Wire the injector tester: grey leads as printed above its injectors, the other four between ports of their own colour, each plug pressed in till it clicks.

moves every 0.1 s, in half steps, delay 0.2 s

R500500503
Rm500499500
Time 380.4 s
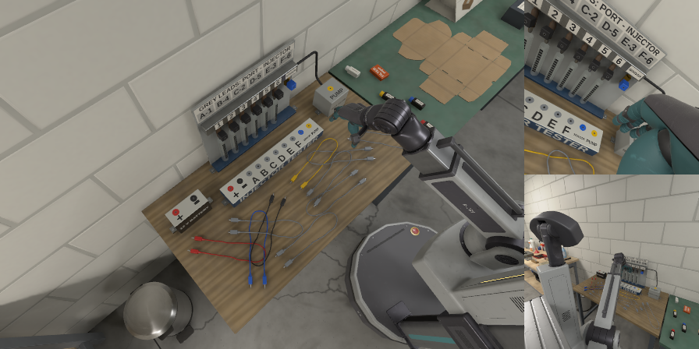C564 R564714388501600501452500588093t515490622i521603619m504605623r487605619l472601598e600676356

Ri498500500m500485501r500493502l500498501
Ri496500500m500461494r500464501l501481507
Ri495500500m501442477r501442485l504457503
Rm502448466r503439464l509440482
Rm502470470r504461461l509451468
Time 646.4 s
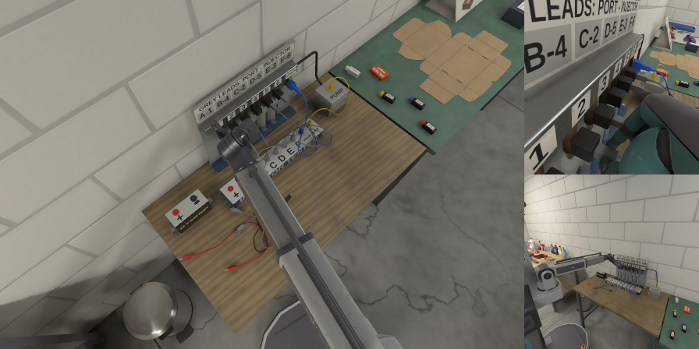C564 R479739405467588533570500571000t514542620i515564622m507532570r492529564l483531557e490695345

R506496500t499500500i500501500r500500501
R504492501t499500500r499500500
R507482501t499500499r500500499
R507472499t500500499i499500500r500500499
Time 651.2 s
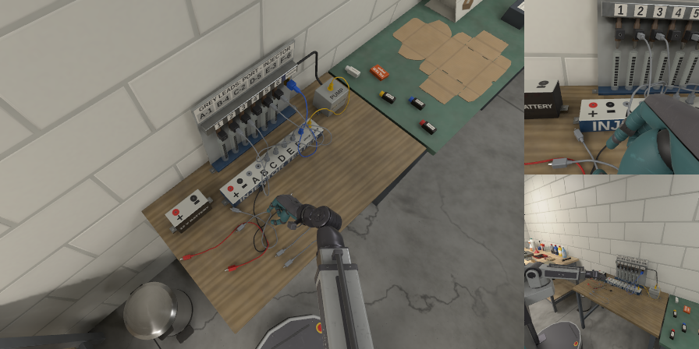C564 R508761331447582480466501594011t515526622i515569623m506536586r491531578l482532570e547715292

R544564448499474501500
R533556462497484500500
R521544476497490500500
R511534489
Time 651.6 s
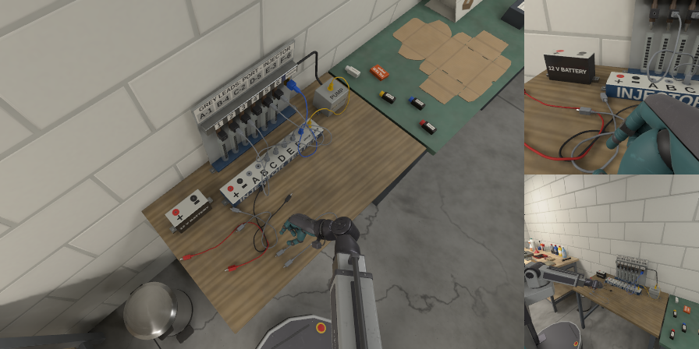C564 R519775317451581467443499582011t515526622i515569623m506536586r491531578l482532570e559727289

R504520496
hold
R499500501
hold
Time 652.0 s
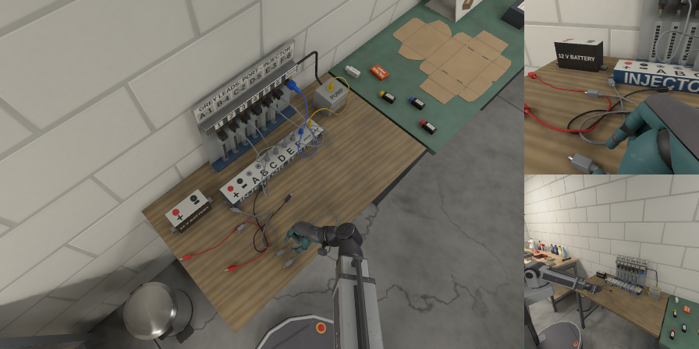C564 R522783313452580464440500580011t515526622i515569623m506536586r491531578l482532570e562734288

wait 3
R499500501
hold
hold
R487504493501502499500t500501500i500498500
R476510484503506497500
R472518480501508496500i500499500
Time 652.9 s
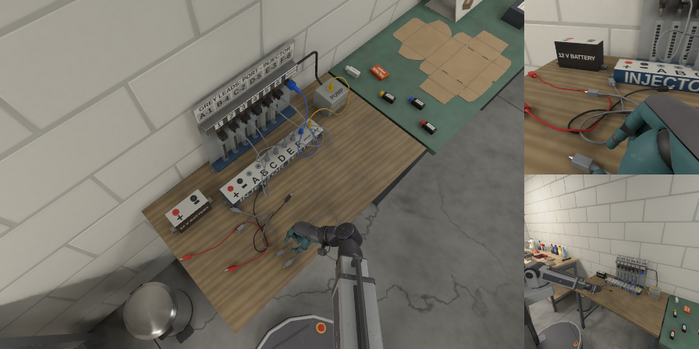C564 R522783313453581464440500580011t515526622i515569623m506536586r491531578l482532570e562733288

R473526482501508496500
R482528487
R490526493
R496522499
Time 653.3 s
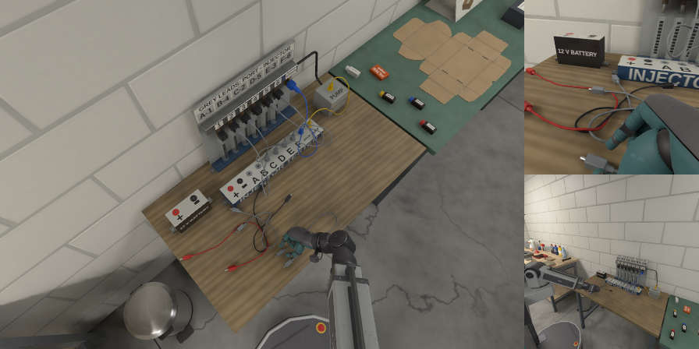C564 R517786309453582468444500583009t515527622i515568623m506536586r491531578l482532570e557735283

R499516501
hold
hold
R499502501
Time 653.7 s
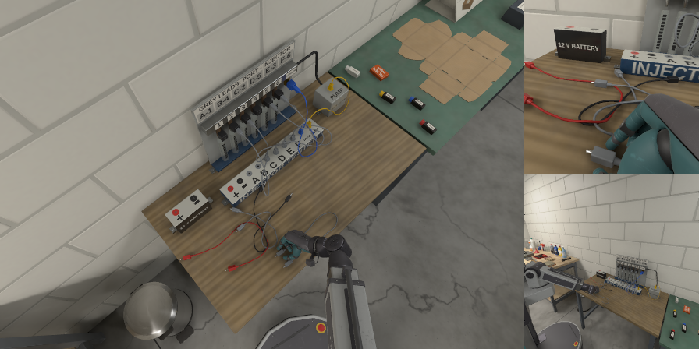C564 R516791308453582468444500583009t515527622i515568623m506536586r491531578l482532570e555739282

Rt499500500
Rt499501500i500497500
Rt499505500i501494499
hold
Rt499505500
Rt499505500i500501500
Rt499505500i499503501
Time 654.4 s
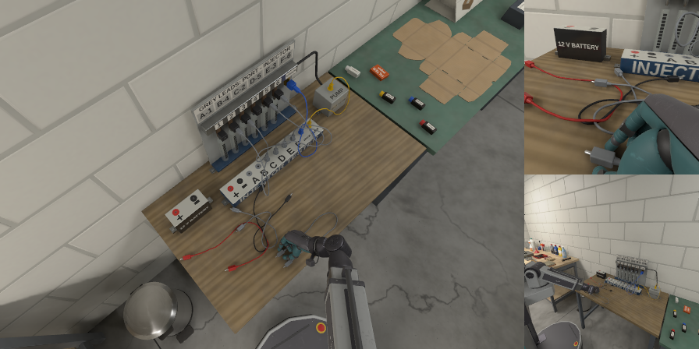C564 R516791308453583468444500583005t516529622i516564622m506536586r491531578l482532570e555739282

Rt498505500
Rt499505499
Rt498505500i500498500
Rt499505500i501496500
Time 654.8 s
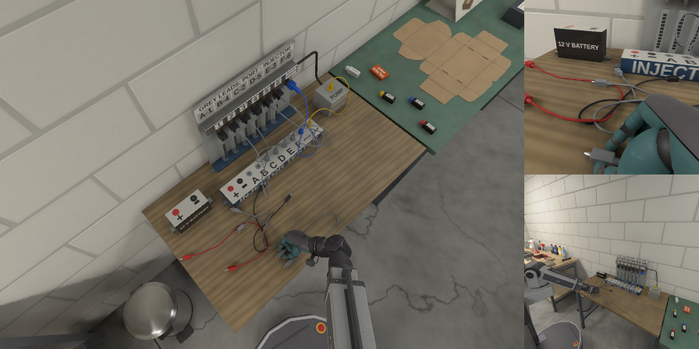C564 R516791308453583468444500583001t517535622i515565623m506536586r491531578l482532570e555739282

Rt499502500i501495499
Rt500507497i501493499m500500499r500500499
Rt501515493i502486497m501499496r500499496l501499497
Rt501521489i503480494m501498496l502499496
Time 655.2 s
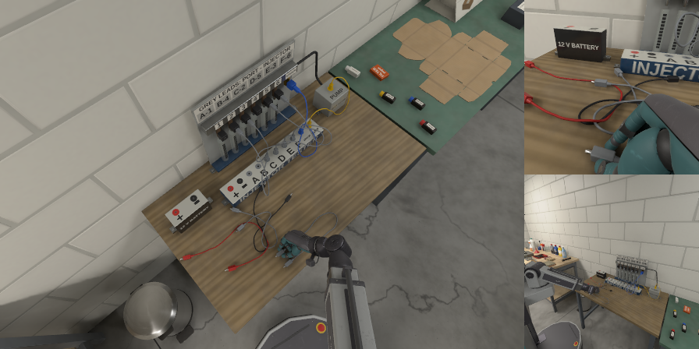C564 R516791308453583468444500583000t516537623i516564622m506536586r491531578l482532570e555739282

Rt500514494i502486497m500498496r500499496
R499498501t500508496i501492498m500498496r500499496l502500496
R499492501t500508497m500498496r500499496l501499496
R499482501m500499496r500499496l501499496
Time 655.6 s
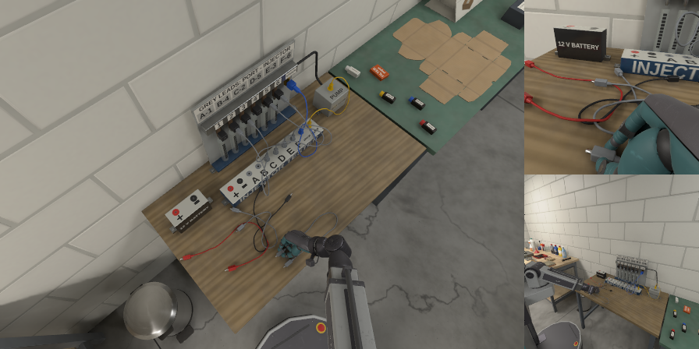C564 R516791308453583468444500583000t517539621i516562622m507535583r491530575l483531567e555739282

R499474501i501493499m500499496r500499496l501499496
R496460507500494503500m500499496r500499496l501500497
R490446513501486504500m500499496r500499496l500500497
R480428523506480497500t501511496i501492498m500499496r500499496
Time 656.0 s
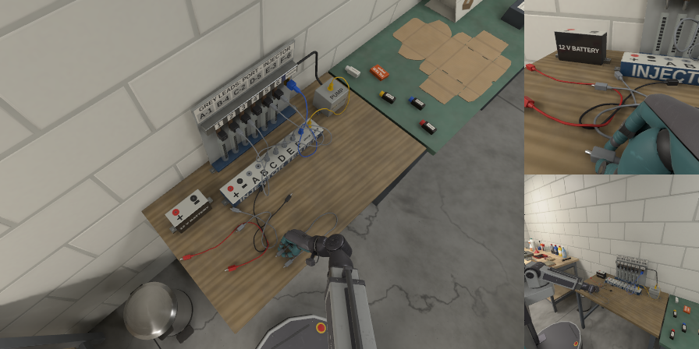C564 R516788308453583468444500583000t516538622i516562622m506533579r492529571l484530562e555736281

R469416534510480484500t501513495i501490498m500499496r500500496l500501498
R456416547517482466500t500510496i501491498
R448426555523488452500t501512495i502489497m500500497r500500497
R446442559528494449500t501514494i502487496r500500497
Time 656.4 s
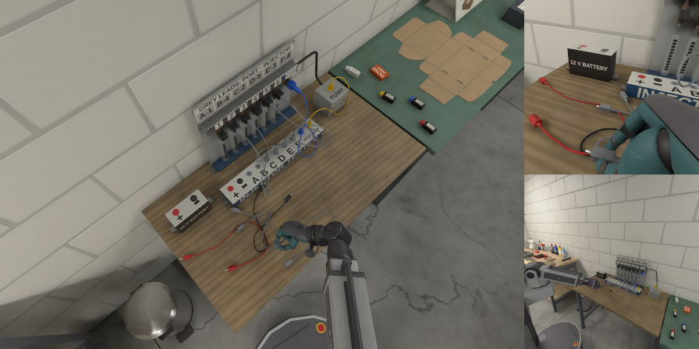C564 R512773313461586466434500575000t516538622i516563622m507532573r492528567l483530558e551723288

R446456562535500451500t501516493i502484496m500501498
R446470562542504455500t502517492i503482495r500501498
R448478564545504458500t502519491i503480494
R446486568547502459500
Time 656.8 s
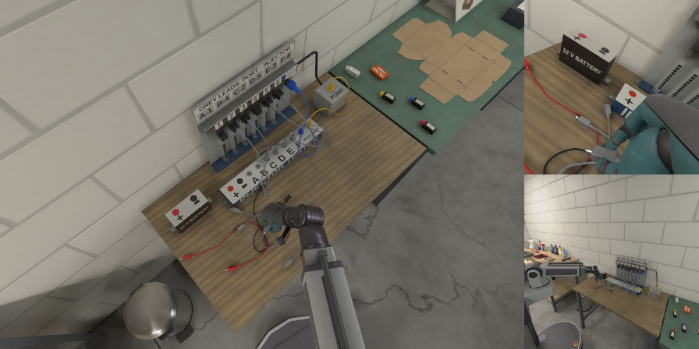C564 R504762324492598480431509572000t516539621i516563622m507532571r492528565l483531557e531705292

R445492575547500459500
R443502582548496458500
R445512589548492458500
R446522596547490462500
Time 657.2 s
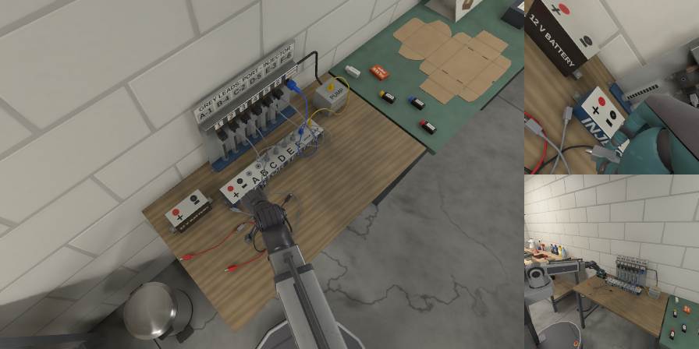C564 R493756341526595516435505576000t516539621i516562622m507532570r492529564l483531556e509702292

R453530603545488463500
R473538606541486467500
R496540609537486472500
R525542599527490476500
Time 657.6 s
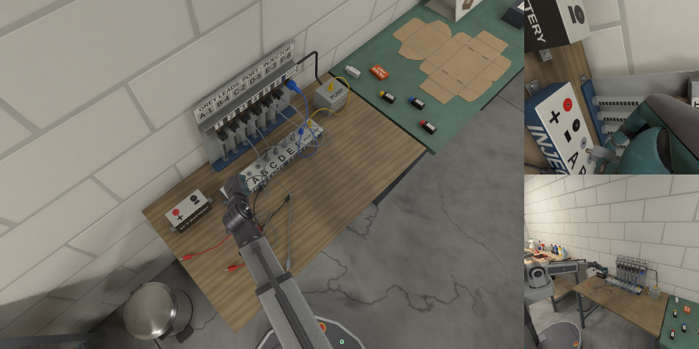C564 R483758359547577544431500573000t516539621i516562622m507532570r492529564l483531556e491713299

R548542585518496482500
R557540565508502489500
R551536548501504496500
R540530534499506499500t502516493i503483495
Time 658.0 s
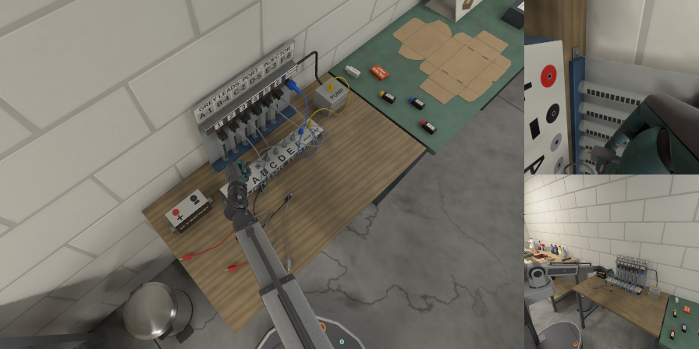C564 R485765383556553564425499567000t516539621i516562622m507532570r492529564l483531556e490728313

R527522521t501509497i502490498
R516514510t500507497i501492498
hold
Rt500508497
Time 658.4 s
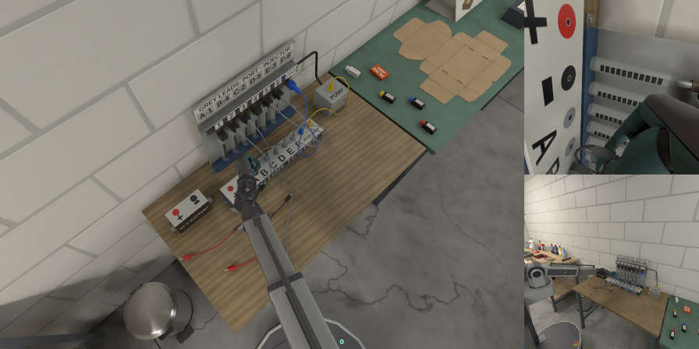C564 R493771390559552562427500569000t517539621i516563622m507532570r492529564l483531556e494733320

Ri501493499
hold
hold
hold
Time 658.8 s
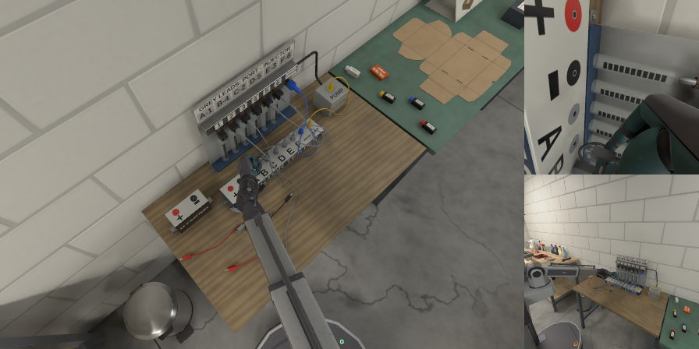C564 R494772391559552562427500569000t517537622i516562622m507532570r492529564l483531556e495734320

hold
hold
hold
R501504499500500506500
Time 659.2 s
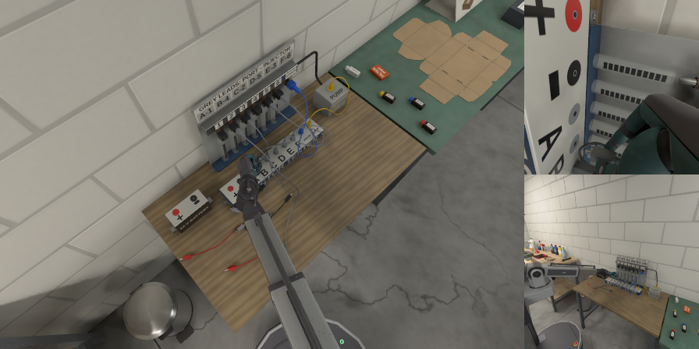C564 R494772391559552562427500569000t517537622i516562622m507532570r492529564l483531556e495734320

R501510499503500511500
R503512500506500514500
R501510501506500514500
R501508501
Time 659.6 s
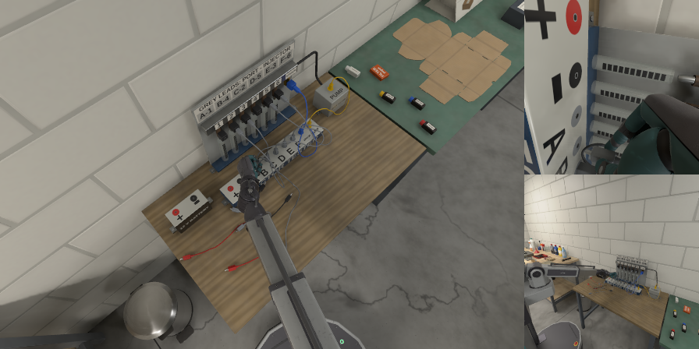C564 R494773390556554563428495569000t517537622i516562622m507532570r492529564l483531556e496735320

R501508501
R501508501
R501508501
R501510501
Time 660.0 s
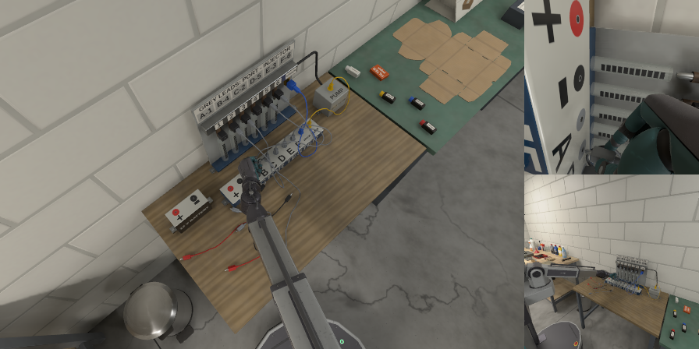C564 R494775390553555564428490569000t517537622i516562622m507532570r492529564l483531556e498737319

R501512501
hold
Rt501511496i501491498
Rt502513495i502488497
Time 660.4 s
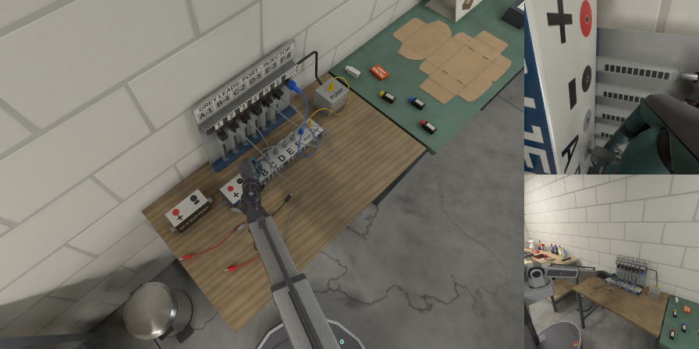C564 R494776390553555564428490569000t516538622i516562622m507532570r492529564l483531556e498739319

Rt502515494i502486496
Rt503517493i503484495
Rt503518492i503482494
R501506501t504528485i505471489m500500501
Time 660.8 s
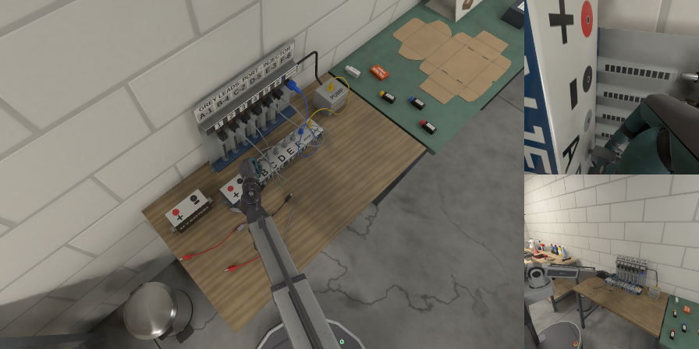C564 R494777390553555564428490569000t516538621i516562622m507532570r492529564l483531556e498739319

R501508501500500497500t505532481i506466485
R501510501499500496500i507465485
R501514501499500493500i507464484m500500499
R504516501t505530483
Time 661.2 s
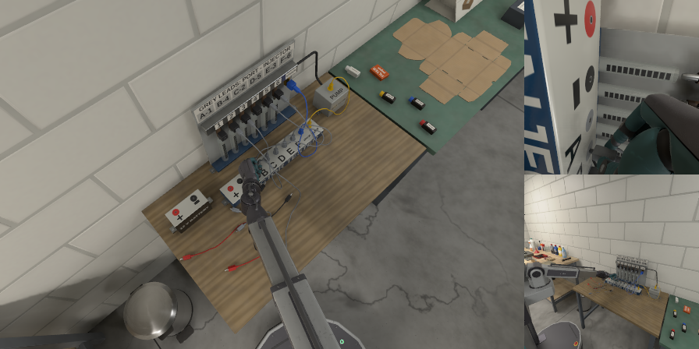C564 R494777390554555564428491569000t516540621i516563622m507532571r492529564l483531556e498739319

R504516501
R503516503
R503516503
hold
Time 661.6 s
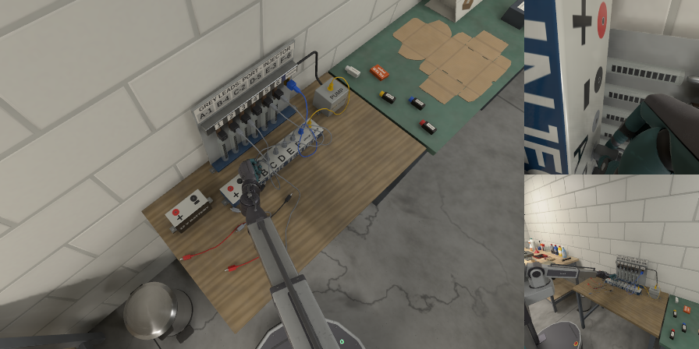C564 R494778390555553564427493568000t515542620i515564622m507532570r492529564l483531556e497741319

Rt507528484
hold
hold
R501504501t505519491i504475492
R499498501t501505498i501494499r500500499
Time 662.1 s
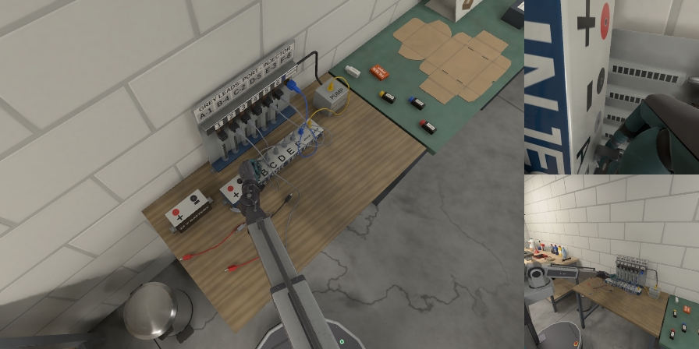C564 R494779390555553564427493568000t514542620i515564622m507532570r492529564l483531556e497741319

R496496501t499500500i500501500r500500501l501500500
R492496497t500500499r499500500l499500500
R484496490t500500499i500501500r500500499l499500500
R480494483t500500499i500501500r500500499l500500501
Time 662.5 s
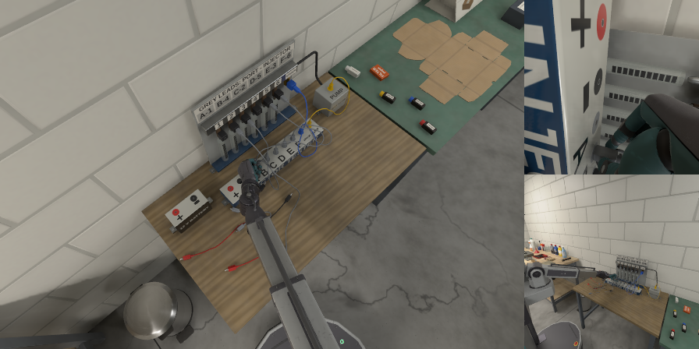C564 R494778390555553564428493569000t514540621i515565623m507532570r492529565l483531556e496740319

R479484470497500500500t500498499i500503500l501500500
R482472456493498501500t500490501i500507501m500501507r500500503l501499504
R494470435483490506500t500488501i499505500m500501506l500500509
R507472419472484508500t501490502i500502500m500502511r499501509l500500506
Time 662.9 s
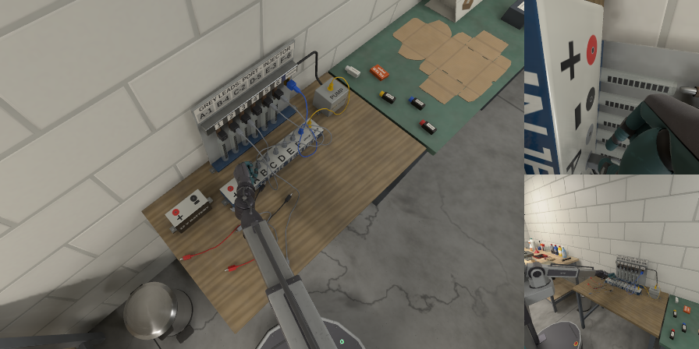C564 R490777386555554563428494569000t514539620i515566623m507532570r492529564l483531556e493738316

R518476417465480513500i500499500m500502507l499501509
R525484421463478514500i500498500m500503505l500501506
R531488424465478513500m500501503r500501503l500502504
R538492414459474516500m500501503r500501503l500501502
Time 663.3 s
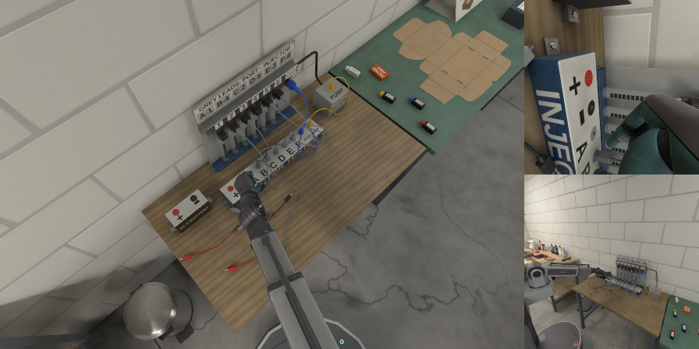C564 R491771368544570556420502560011t515527622i515571623m507535581r492530574l482531565e500726305

R548494401450470518500l500501502
R554496393446466520500m499501503r500501502
R557500393446466520500l500500503
R561506394446466520500l500500501
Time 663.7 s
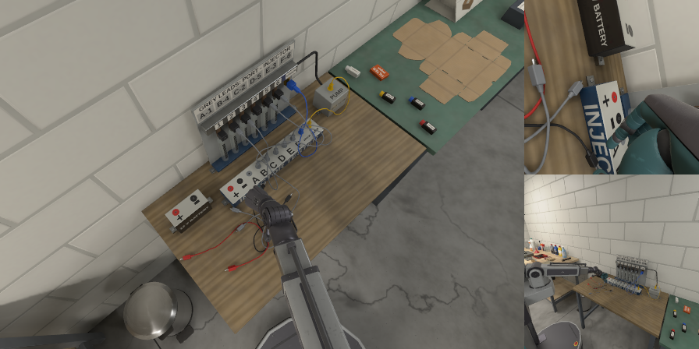C564 R498770351529586542411508546011t515526622i515569623m507536584r492531577l482532568e516716297

R562514395443468520500m500500502l500500501
R561522402445470518500
R558528411448470516500
R550532425458476511500
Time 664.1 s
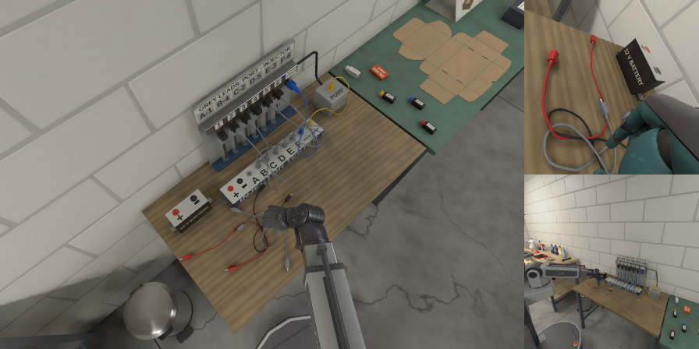C564 R511772324508599507402506517011t515526622i515569623m506536586r492531578l482532570e535713296

R538538442469482508500
R524538462479490504500
R513534482
R507524493
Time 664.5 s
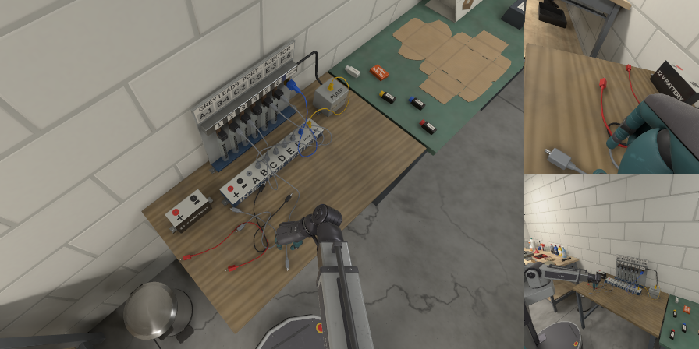C564 R519777310500599484400500501011t515526622i515569623m506536587r492531578l482532570e547720298

hold
hold
hold
hold
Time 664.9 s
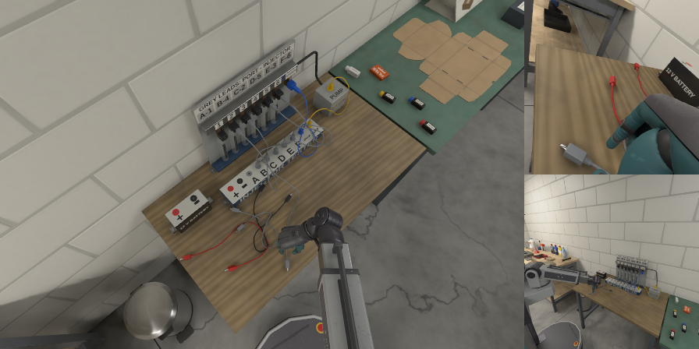C564 R521782307500598479400500500011t515526622i515569623m506536587r492531578l482532570e548725298

R500504489t500501500
R500512475500498500500t500502500i500498500
R500520469t501510497i501491498m500499497r500499498l501500499
R500528475t500501500i500499500m500500499r499500500l501500501
R500530483
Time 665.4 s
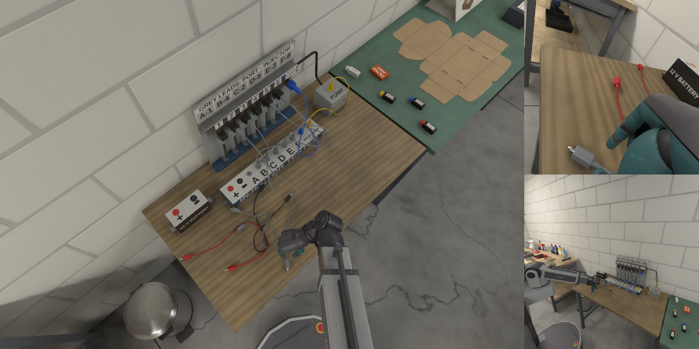C564 R521784303500598479400500499010t515528622i515568623m506536587r492531578l482532570e548726295

R500526492m500500501
R500520497i500501500m500500501
R500514500t500499500r500500499
R499508501
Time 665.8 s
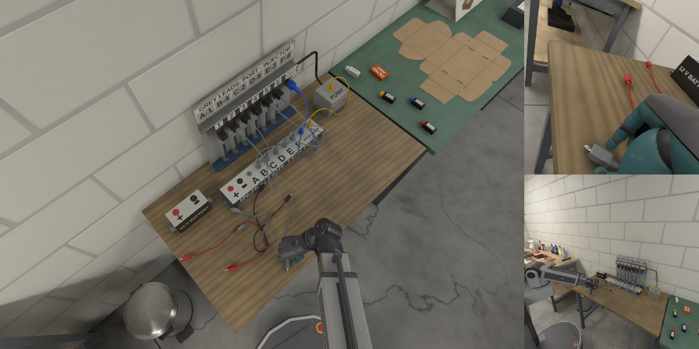C564 R521789300500598479400500499008t515529622i515568623m506536586r491531579l482532570e548730292

hold
Rt500499500
hold
Rt500501500i500501500
Rt500504500i500498500
hold
Rt500504500
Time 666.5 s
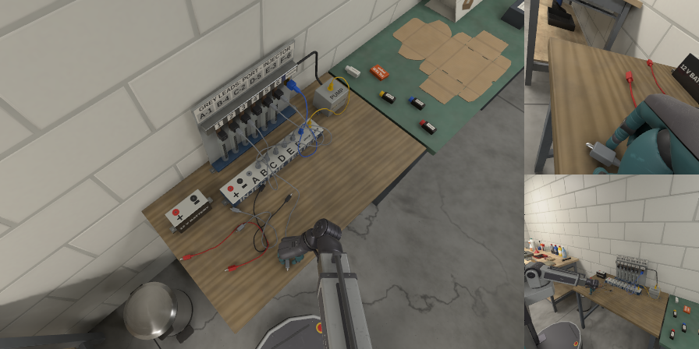C564 R521791300501598479400500499009t515528622i515567623m506536587r491531578l482532571e548732292

Rt499504500i500496499
Rt499504500i500495499
Rt499504500i500498500
Rt500504500i500502500
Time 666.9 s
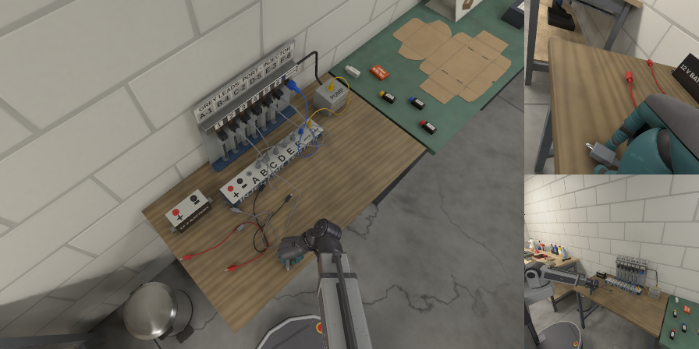C564 R521791300501598479400500499004t516531622i516564622m506536587r491531578l482532571e548732292

Rt500505500i500502500
Ri500498500
Rt499505500i500499500
Rt500505500i500501500
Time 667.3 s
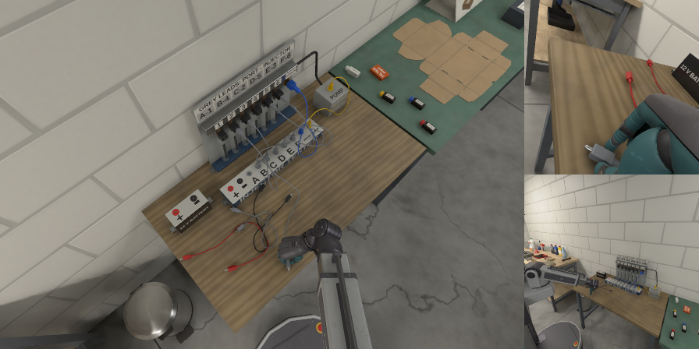C564 R521791300501598479400500499000t516535622i516564622m506536587r491531578l482532571e548732291

Rt499506499i499504500
Rt500506497i501494499m500500499l501500500
Rt501512494i502486497m500498496r501499496l501500497
Rt501516492i503480495l502499496
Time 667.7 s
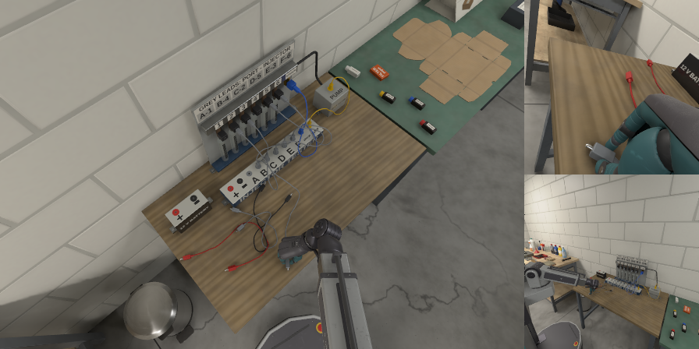C564 R521790300501598479400500499000t516537623i515565623m506536587r491531578l482532571e548732291

R500502503500502500500t502517492i503483495m500498496r500499496
R501498507500512500500t501513495i502489497m501498496r500499496l502499496
R503496514500524500500t501508498i501495499m501498496r500499496l501499496
R501494521500538500500t500509497m500499496r500499496l501499496
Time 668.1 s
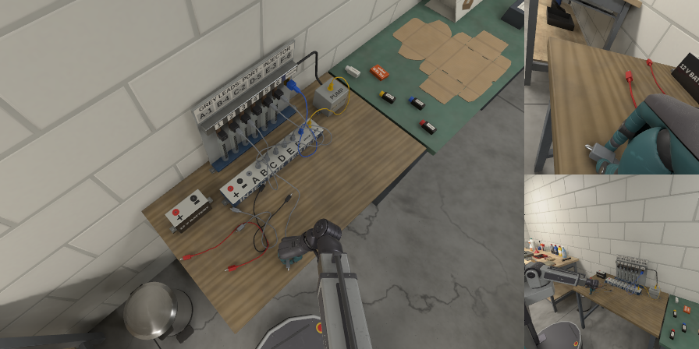C564 R521791300500598479400500500000t516538621i516561622m506534583r492530575l483531566e548732291

R501496527500546500500t501510497m500499496r500499496l501500497
R504502530500554500500t501511496i500493498m500499496r500499496l501500497
R506506531499558501500t502512496i501491498m500499496r500499496
R506506531490556507500t502513495i502488497m500499496r500499496l500500498
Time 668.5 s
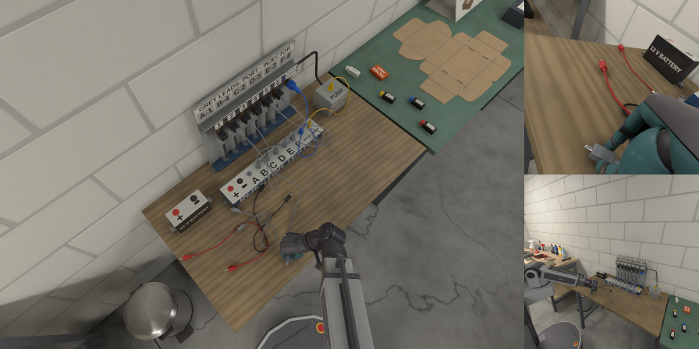C564 R521790303495598480403500524000t515537622i516562622m507533579r492529571l484530562e550731288

R506506531482548513500t502514494i502486496m500499496r500499496
R507506524469530523500t502512495i502487497m500500496r500500496l500501498
R507506516460512531500t500510496i501490498
R504508510460502531500t501512495i502488497m500500497r500500497
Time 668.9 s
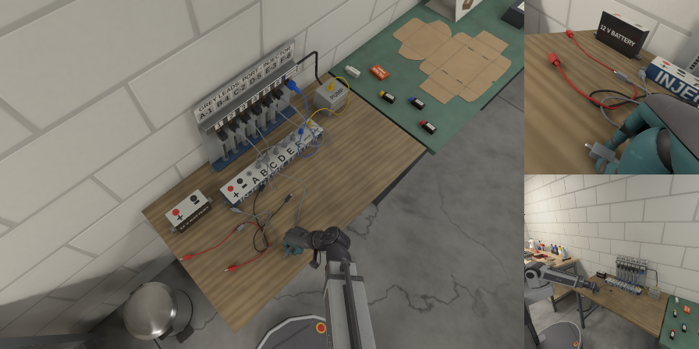C564 R522791310480595475421500562000t516539622i516563622m507532574r492528567l483530559e553733286

R504508507466498528500t501514494i502486496m500500498r500500497
R503508506472498523500t501516494i502484496
R501506504480498517500t501517493i502482495r500501498
R500506503487498510500
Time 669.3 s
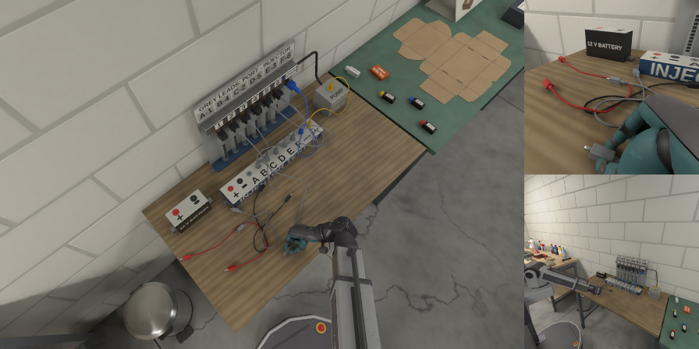C564 R522791311460578452423500564000t517539621i516562622m507532570r492528564l483531557e562741297

Ri503483495
R500504500
R500504500500500500500
Rt500513495i501487497
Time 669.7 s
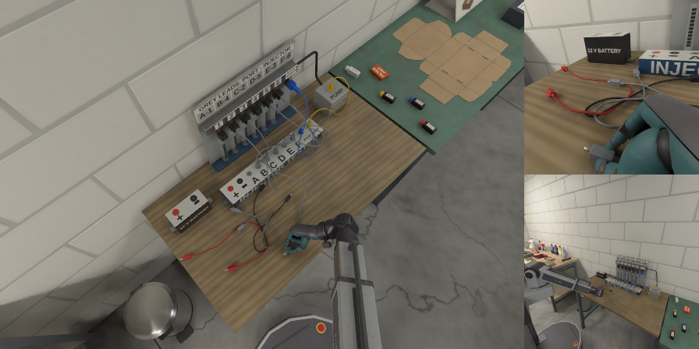C564 R522791311456572446423500563000t517538622i516562622m507532570r493529564l483531557e564745301

Rt500504498i500496499r500500499
Rt500499500i499500500r500499500
Rr499500500
Rt500499500i500501500r500501500
